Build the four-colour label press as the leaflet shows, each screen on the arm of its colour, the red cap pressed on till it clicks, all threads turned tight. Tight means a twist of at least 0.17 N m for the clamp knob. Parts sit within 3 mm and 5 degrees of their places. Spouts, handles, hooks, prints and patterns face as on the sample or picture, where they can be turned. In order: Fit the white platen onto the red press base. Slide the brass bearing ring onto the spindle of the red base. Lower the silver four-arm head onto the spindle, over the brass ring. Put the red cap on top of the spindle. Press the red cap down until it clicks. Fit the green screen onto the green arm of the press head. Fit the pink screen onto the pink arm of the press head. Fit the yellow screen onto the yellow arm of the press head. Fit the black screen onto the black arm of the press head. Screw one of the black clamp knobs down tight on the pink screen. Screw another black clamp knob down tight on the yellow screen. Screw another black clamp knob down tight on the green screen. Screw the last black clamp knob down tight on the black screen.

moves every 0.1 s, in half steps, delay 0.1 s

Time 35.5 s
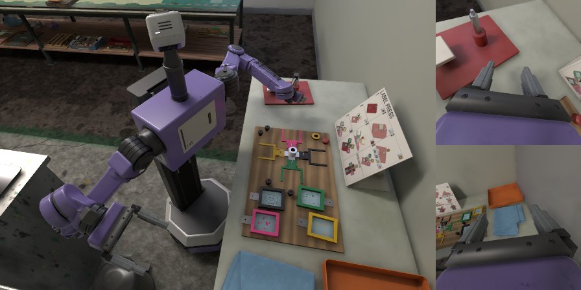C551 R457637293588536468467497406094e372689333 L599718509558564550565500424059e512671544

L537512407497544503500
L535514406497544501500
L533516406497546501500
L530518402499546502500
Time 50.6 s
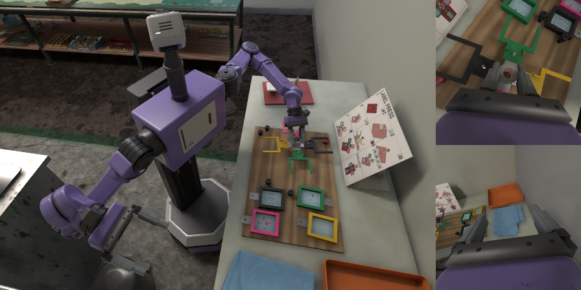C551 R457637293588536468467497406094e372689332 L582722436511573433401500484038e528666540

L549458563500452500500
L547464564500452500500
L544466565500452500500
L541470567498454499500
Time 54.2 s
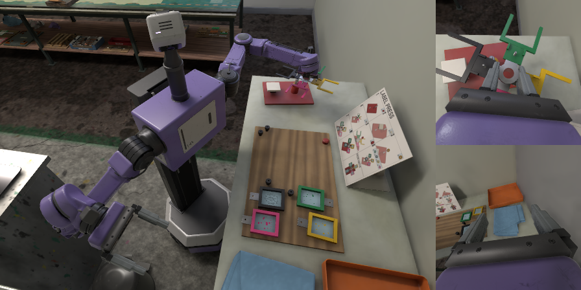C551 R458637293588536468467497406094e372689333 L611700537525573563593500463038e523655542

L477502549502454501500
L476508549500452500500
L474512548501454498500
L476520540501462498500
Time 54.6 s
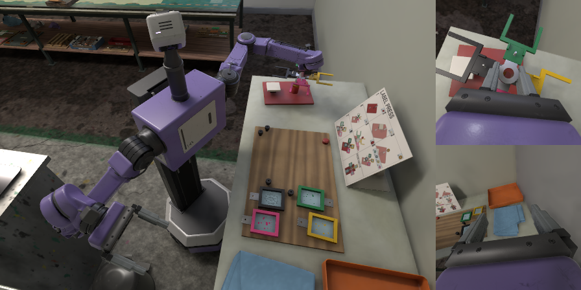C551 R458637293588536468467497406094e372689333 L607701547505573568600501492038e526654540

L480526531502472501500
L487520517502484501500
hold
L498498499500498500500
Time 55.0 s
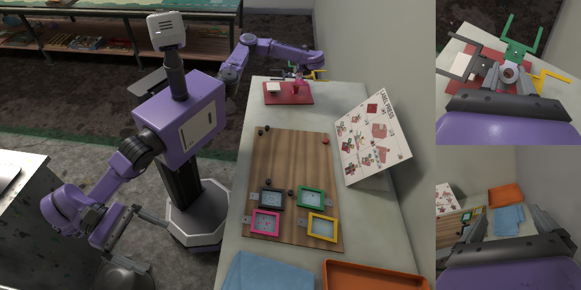C551 R458637293588536468467497406094e372689333 L603706553491573568599501512038e528655540

L499494497e505492498
hold
hold
hold
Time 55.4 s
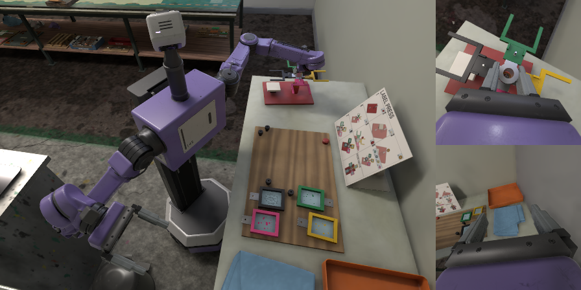C551 R458636293588536468467497406094e372689333 L603706553491573568599501513038e529654540

hold
hold
L497494497
hold
L497494497
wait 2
L499498497501496498500
L499500497499494497500
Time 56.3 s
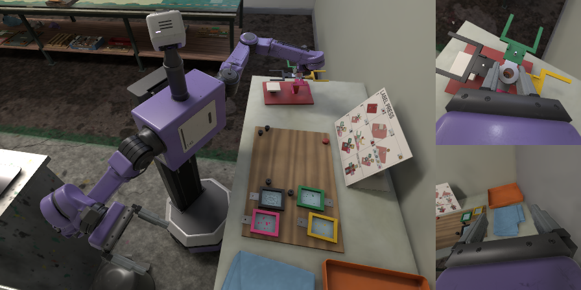C551 R458637293588536468467497406094e372689333 L603706553491573568599501513038e528654540

L499500497498494499500
hold
hold
hold
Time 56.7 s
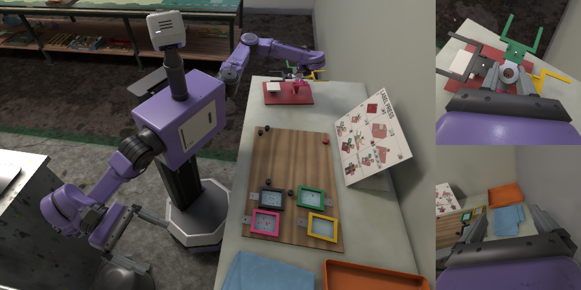C551 R458637293588536468467497406094e372689333 L603706553489574566599501516038e529654539

L497506497
L499516497
L499520497
L499516497
L499512497
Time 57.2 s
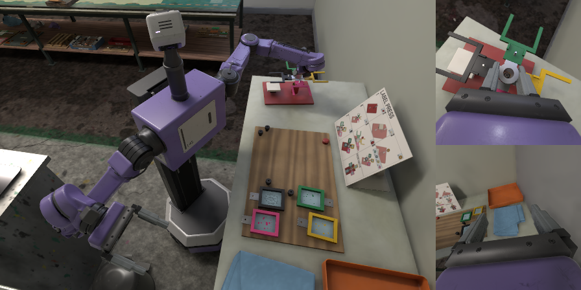C551 R458637293588536468467497406094e372689333 L603709553489574566599500516038e529655539

L499514497
L499520497
L499528497
L499534497
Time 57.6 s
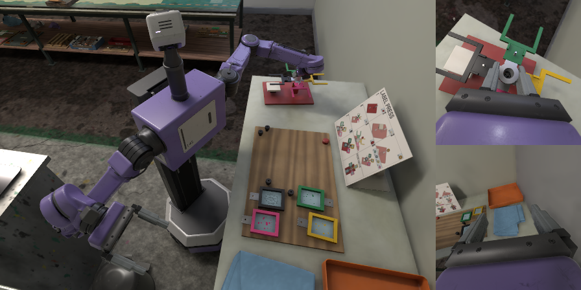C551 R457637293588536468467497406094e372689333 L603713553489574567599500516038e530656539

L499534497
L499526497
L497516497
hold
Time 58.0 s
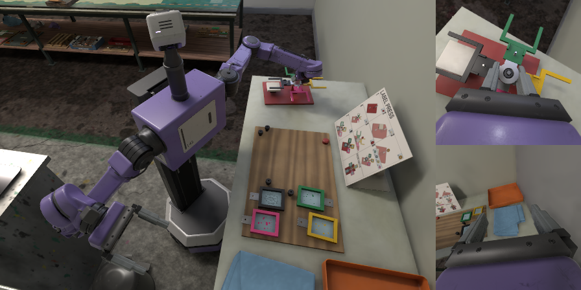C551 R458637293588536468467497406094e372689333 L603719553489574566599500516038e531658539

hold
hold
L498500499500500500515
hold
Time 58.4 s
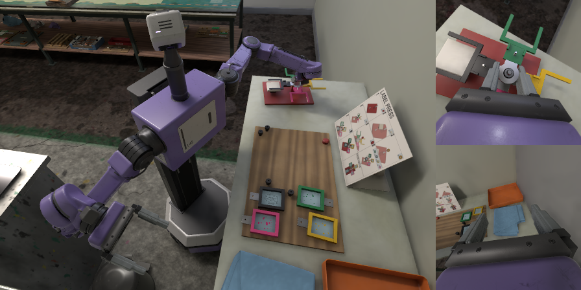C551 R458637293588536468467497406094e372689333 L603720553489574566599500516038e531658539

hold
hold
hold
hold
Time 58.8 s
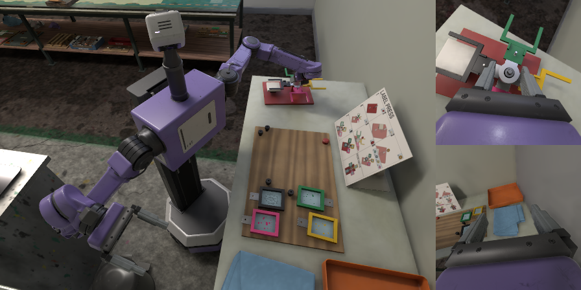C551 R457637293588536468467497406094e372689333 L603720552489574567599500516053e531659539

hold
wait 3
L502502501
hold
hold
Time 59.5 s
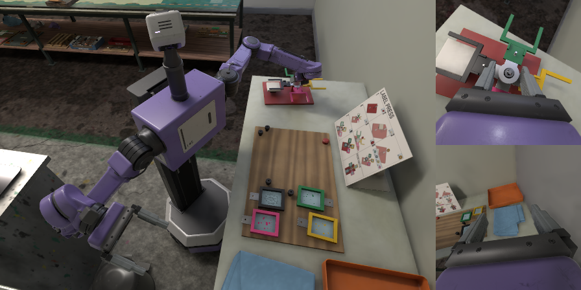C551 R457637293588536468467497406094e372689333 L603720553489574567599500516053e531659539

hold
L500474500
L501448498
L501426485496498499500
L504426465492498499500
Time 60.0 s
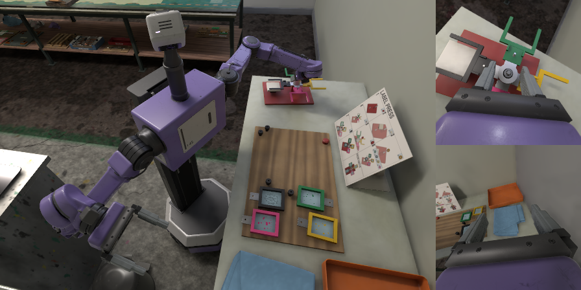C551 R457637293588536468467497406094e372689333 L603717553489574566599500516053e530658539

L512452428486498497500
L519486396480498497500
L523514376475496497500
L525524370474496497494
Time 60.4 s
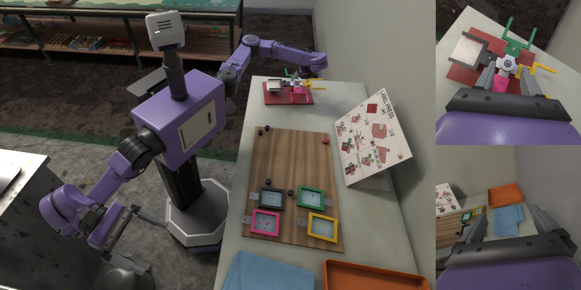C551 R457637293588536468467497406094e372689333 L605708542490579561599500517053e532656538

L523528370474496497500
L523530370472496494500
L523532370472496494500
L523532370472496494500
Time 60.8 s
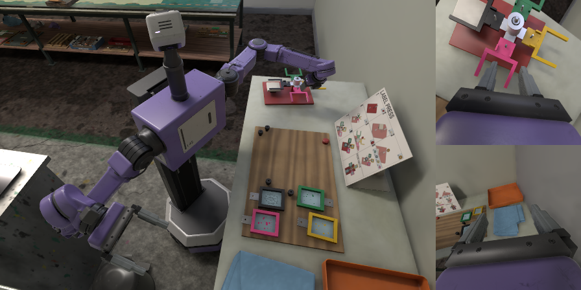C551 R457637293588536468467497406094e372689333 L609712519491588547598500519047e541660534

L523532370472498494500
L525534370472498494500
L525534370472496494500
L524536372472496494500
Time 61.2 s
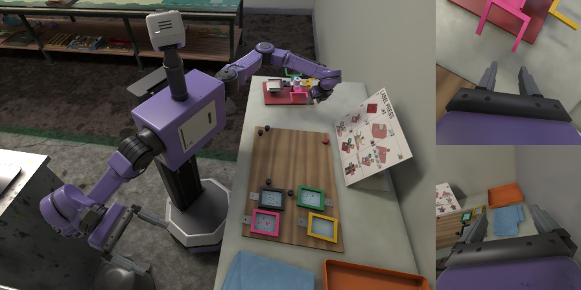C551 R457637293588536468467497406094e372689333 L613718497493594532598500521047e549661527

L522536372472496494500
L523536374472498494500e540504455
Re501502496 L522534382475498493500e536510456
L521532392477498494500
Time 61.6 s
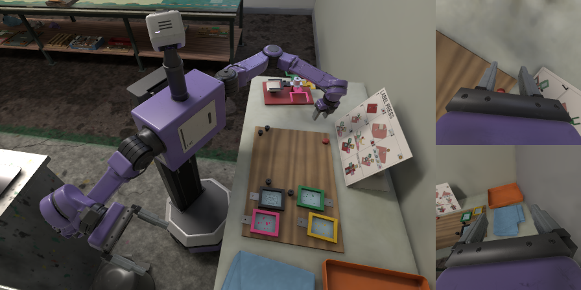C551 R457637293588536468467497406094e372689333 L617724474496598517597500523047e557661519

L518528406481498495500
L515526418482498496500
L514524435484498496500
L510520450489498496500
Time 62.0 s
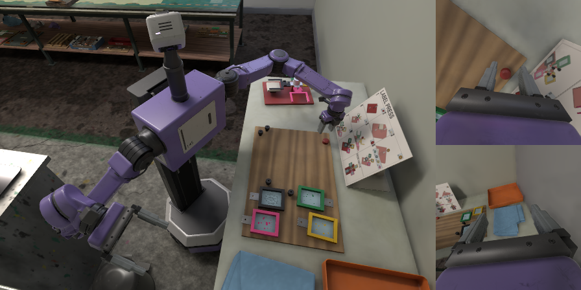C551 R457637293588536468467497406094e372689332 L621729457498600505597500524047e562663512

L505514470493498497500
hold
hold
hold
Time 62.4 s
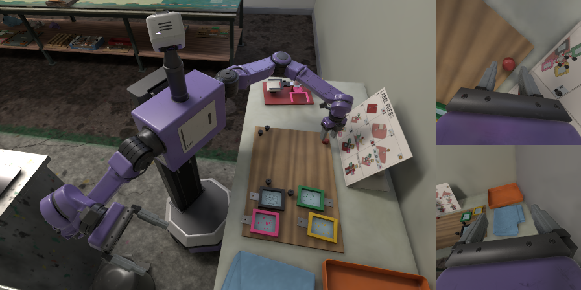C551 R457637293588536468467497406094e372689332 L622732450500600500597500525047e564664509

L502514501
L503528499
L503538499
L500538500
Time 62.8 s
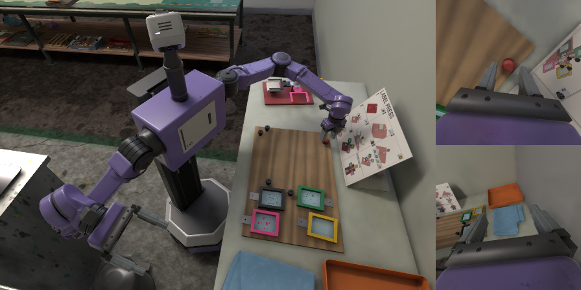C551 R457637293588536468467497406094e372689332 L622735450500600500597500525047e564664508

L500530500
L500520500
L500510500
hold
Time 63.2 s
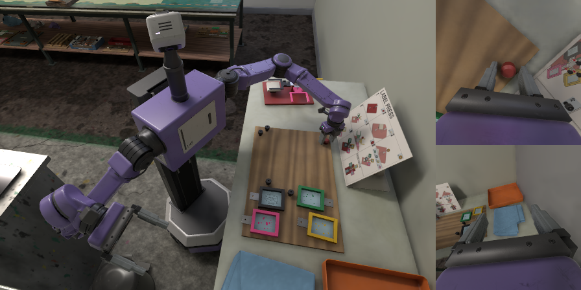C551 R457637293588536468467497406094e372689332 L622740450500600500597500525047e565665507

hold
L500498500500500500460
L500498500500500500460
L500498500500500500465
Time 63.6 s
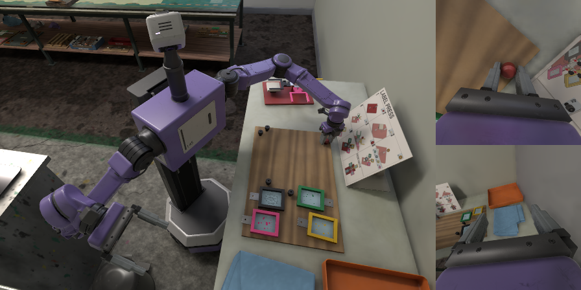C551 R457637293588536468467497406094e372689332 L622740450500600500597500525030e565665507

L500500500
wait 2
L499474508
L497446520
L491424548
L485422575
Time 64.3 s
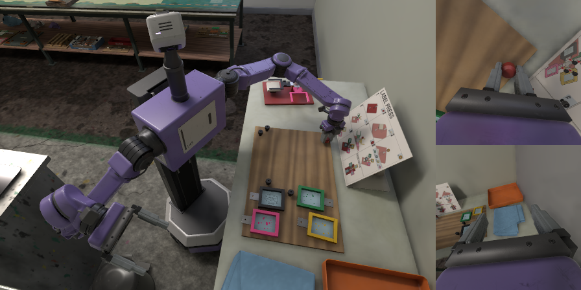C551 R458637293588536468467497406094e372689332 L622736451500600500597500525030e564664509

L479428603
L478438618
L477448626499498502500
L476454628e432492569
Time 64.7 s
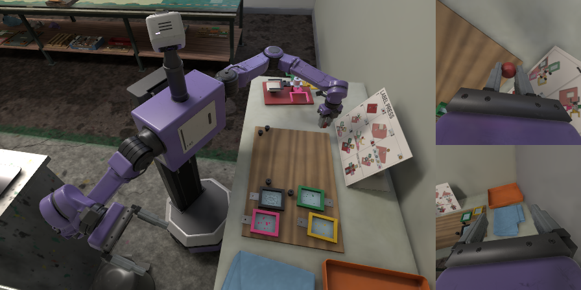C551 R457637293588536468467497406094e372689332 L619723466501600499597499525030e555662521

Re499498504 L475458630e428488561
L475462631502498501500
L476466634
L476468634502498501500
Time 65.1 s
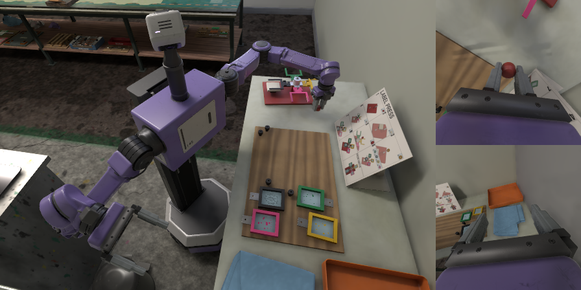C551 R457637293588536468467497406094e372689333 L615716489500600499596500526030e543660532

L475472636
L475476636500498500500
L475478636e444486524
L476482634e450486520
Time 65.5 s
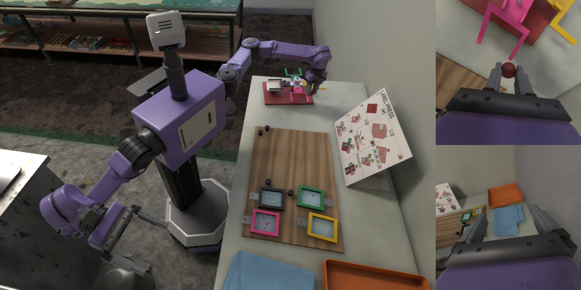C551 R457637293588536468467497406094e372689333 L611710512500600499596500527030e531659539

L477486626502498501500e458484514
L478492618e466488511
L481498604
L484504590
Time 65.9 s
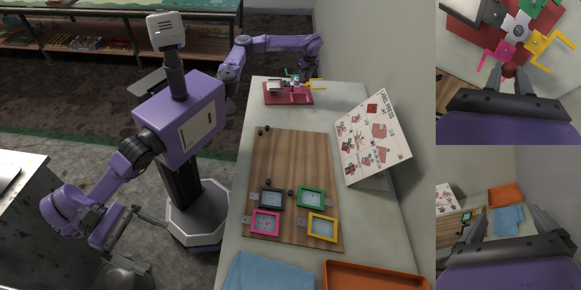C551 R457637293588536468467497406094e372689333 L606708535500600499596500528030e523657542

L487512570500498500500
L490518550
L496516528
L498508512
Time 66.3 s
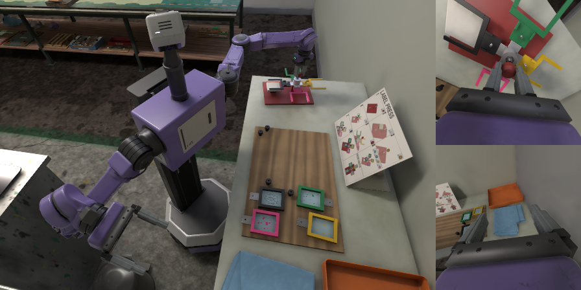C551 R457637293588536468467497406094e372689333 L604709549500600499596500529030e520657543

hold
hold
L500504500
L502508501
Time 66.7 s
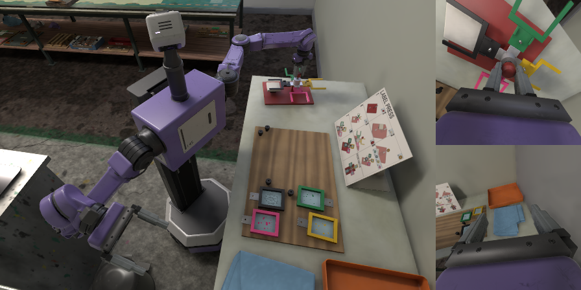C551 R457637293588536468467497406094e372689333 L603711550500600499596500529030e520657543

L502512501
L500512500
L500514500
L498516499
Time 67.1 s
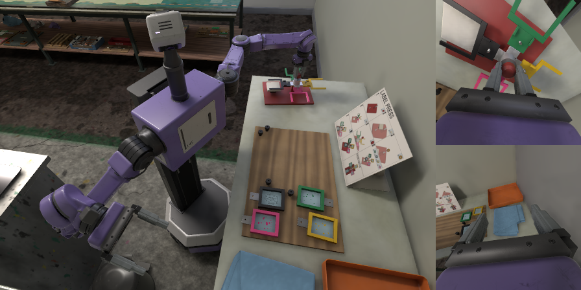C551 R457637293588536468467497406094e372689333 L604713550500600499596500529030e520658543

L500516500
L500516500
L500516500
L500520500
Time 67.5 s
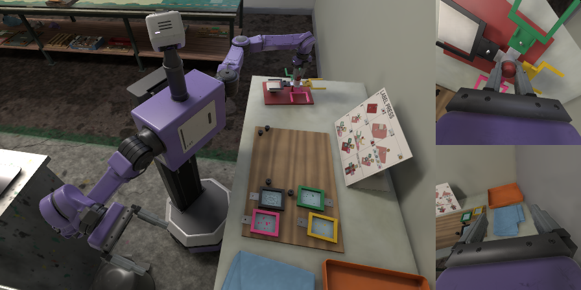C551 R457637293588536468467497406094e372689333 L604715550500600499596500529030e520659543

L500526500
L500532500
hold
hold
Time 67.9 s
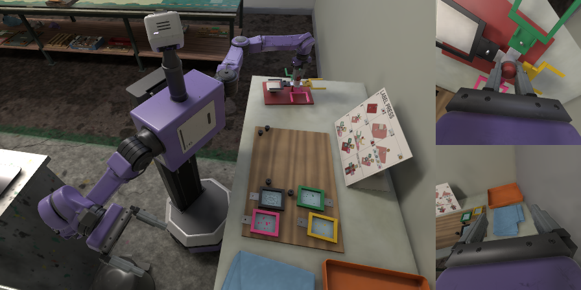C551 R457637293588536468467497406094e372689333 L604716550501600500596499529031e520659543

hold
L501512503
L499504502
L501498503
L501496503
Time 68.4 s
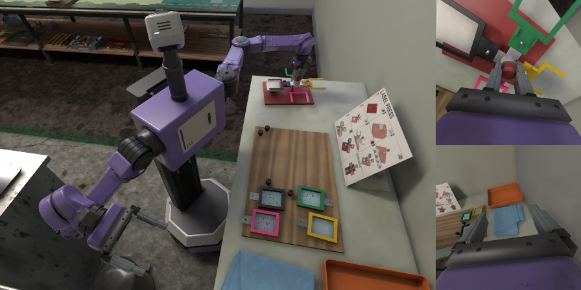C551 R457637293588536468467497406094e372689333 L604716550500600499596500529030e520659543

hold
L500496500
hold
hold
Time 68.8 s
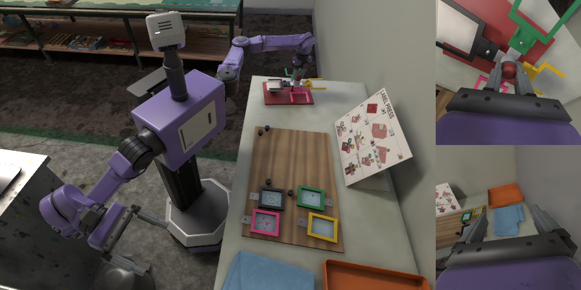C551 R457637293588536468467497406094e372689333 L604715550500600499596500529030e520659543

hold
L500502500
hold
L500504500
L500502500500500500512
hold
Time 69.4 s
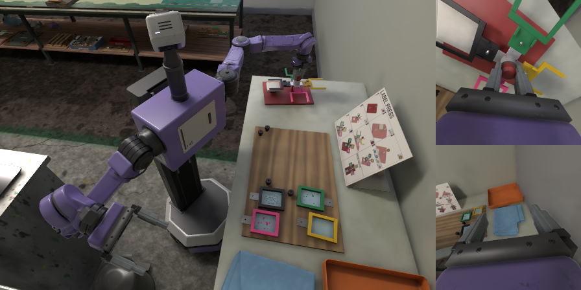C551 R457637293588536468467497406094e372689333 L604716550500600499596500529030e520659543

hold
hold
L500498500
L500486500
L500472500
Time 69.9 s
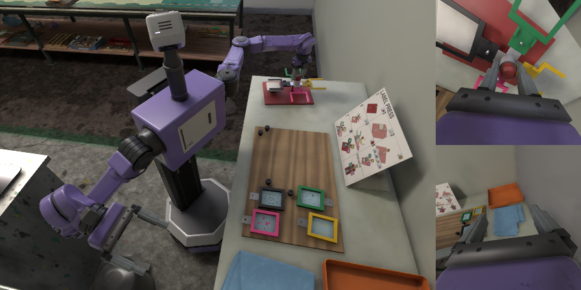C551 R457637293588536468467497406094e372689333 L604716550500600499596500529042e520659543

L500460500
L498460499
L498472499
hold
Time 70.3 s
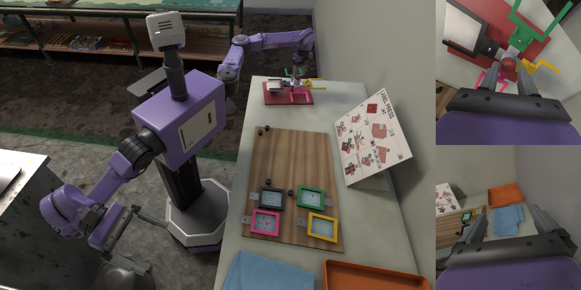C551 R457637293588536468467497406094e372689333 L604709550500600499596500529042e520658543

hold
hold
L502500501500500500460
L500500500500500500460
L500500500500500500463
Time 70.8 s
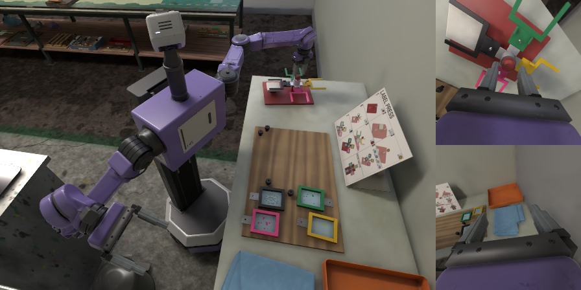C551 R457637293588536468467497406094e372689333 L604709550500600499596500529037e520657543

L500502500
hold
hold
hold
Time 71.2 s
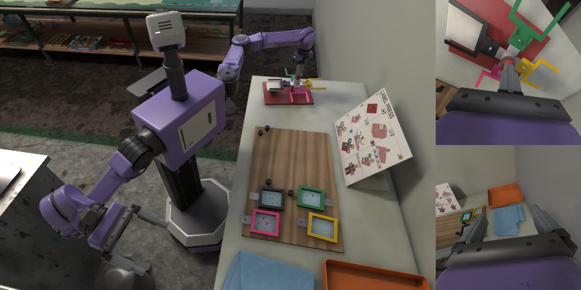C551 R457637293588536468467497406094e372689333 L604709550500600499596500529000e520657543

L500504500
L500510500
L500514500
L500516500
L500516500
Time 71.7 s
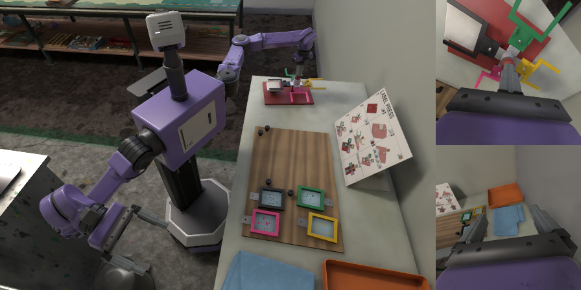C551 R457637293588536468467497406094e372689333 L604710550500600499596500529000e520658543

L500518500
L500524500
L500530500
hold
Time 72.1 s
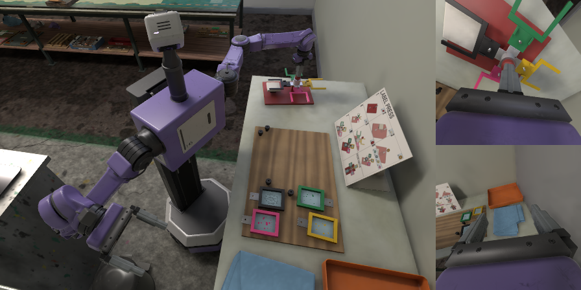C551 R457637293588536468467497406094e372689333 L604711550501600500596499529000e520658543

hold
L500530500
hold
hold
L500518500e498494499
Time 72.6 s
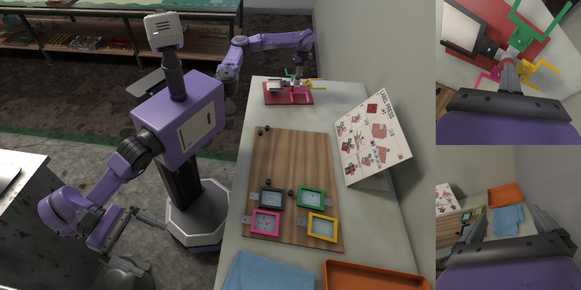C551 R456637292588536468467497406094e372689333 L604711550502600500596498529000e520658543

L500508500
L500498500
L500492500
L500490500
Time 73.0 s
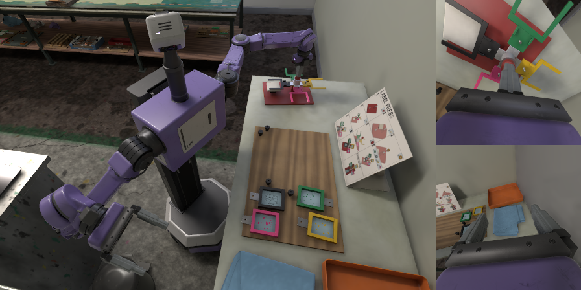C551 R457637293588536468467497406094e372689332 L604711550500600500596500529000e520657543

L498490499500500500540
L498494499500500500540
L500498500500500500537
hold
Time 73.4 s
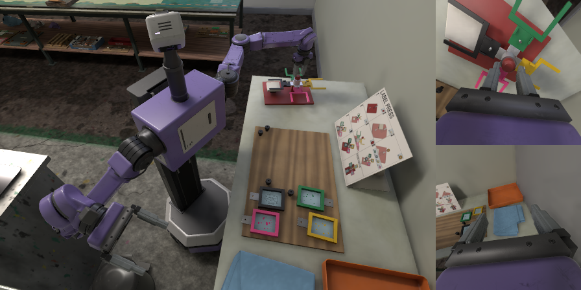C551 R457637293588536468467497406094e372689332 L604709550500600499596500529043e520657543

L500504500
L500512500
L499520497
L500526500
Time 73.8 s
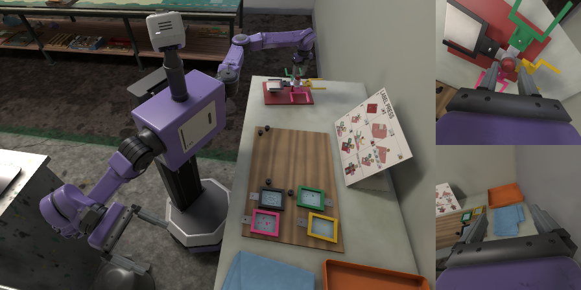C551 R457637293588536468467497406094e372689332 L604711550500600499596500529044e520657543

L500526500
L500518500
hold
hold
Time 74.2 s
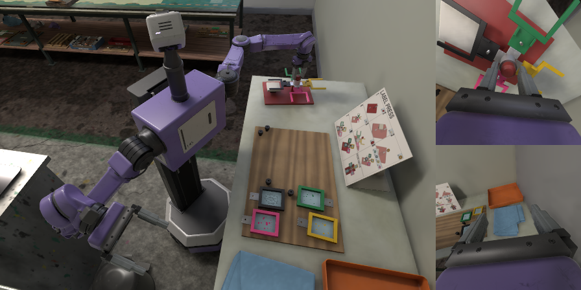C551 R457637293588536468467497406094e372689332 L604715550500600499596500529044e520658543

hold
L500500500500500500460
L500500500500500500460
L500500500500500500470
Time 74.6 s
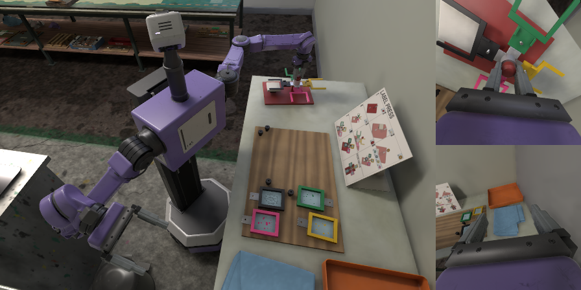C551 R457637293588536468467497406094e372689332 L604715550500600499596500529030e520658543

hold
hold
hold
L500498500
L500494500
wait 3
L500494500501500498515
hold
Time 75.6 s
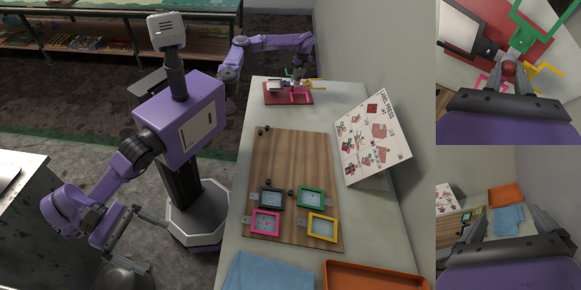C551 R458637293588536468467497406094e372689332 L604714550500600499596500529030e520658543

hold
hold
hold
hold
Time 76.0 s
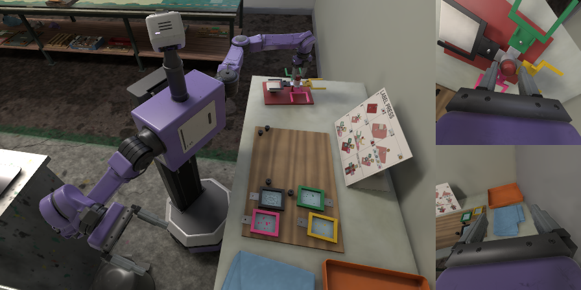C551 R457637293588536468467497406094e372689332 L604714550501600500596500529045e520658543

hold
hold
L500474500
L501452492
L499450457500504500500
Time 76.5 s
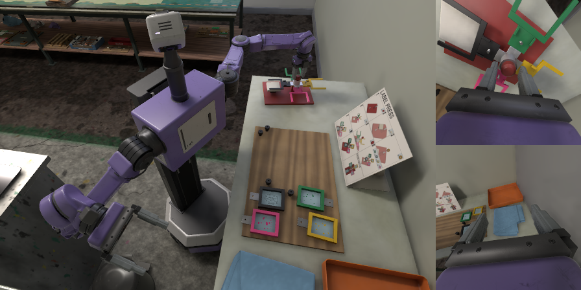C551 R457637293588536468467497406094e372689332 L604713550501600500596500529045e520658543

L495470417500508500500
L494492385500512500500
L494504372499512502500
L494510368499512502500
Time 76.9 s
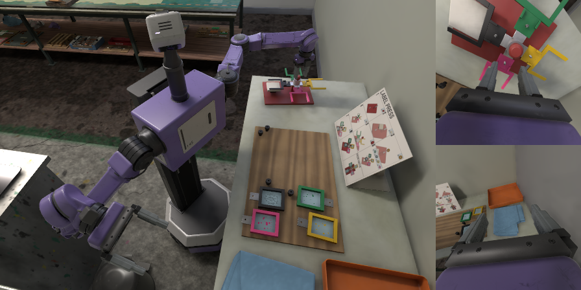C551 R457637293588536468467497406094e372689332 L603706539501600500597499526045e519657543

L494514368499512502482e526504493
L494516368500512500500
L494516368500512500500
L494516368498512499500
